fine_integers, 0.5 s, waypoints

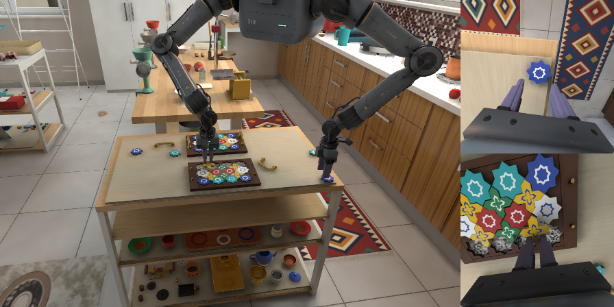R 328 -114 58, 0 0 -100, 70 -71 0, 15. L 99 324 55, 0 0 -100, 78 63 0, 52. Base. Camera 1217 621 785, -70 -49 -51, -58 81 2
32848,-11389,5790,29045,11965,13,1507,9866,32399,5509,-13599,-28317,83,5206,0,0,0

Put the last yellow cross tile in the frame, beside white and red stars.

32760,-11358,5093,29098,11841,16,1010,9881,32377,4467,-13580,-28317,81,5206,11,13,1
